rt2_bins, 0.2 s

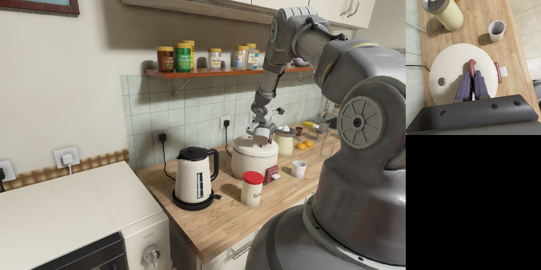R 695 53 1124, 48 -23 -85, -69 -69 -20, 12. Camera -262 211 1505, 92 14 -37, 16 -99 2

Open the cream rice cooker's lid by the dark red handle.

0 132 131 139 130 126 129 234
